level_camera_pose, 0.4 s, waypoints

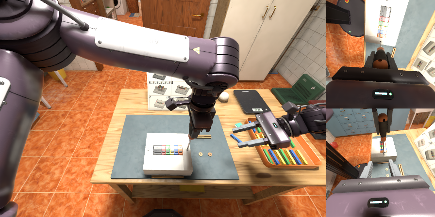R 263 418 244, -86 51 2, 2 -1 100, 46. L 105 405 265, 0 100 0, -6 0 100, 33. Base. Camera 651, 0 74 67, 100 0 0
R566605311414551502502499600046 L526601316500600500494500600033 B500500500

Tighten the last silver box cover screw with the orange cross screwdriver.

L526601316500600500418500558000
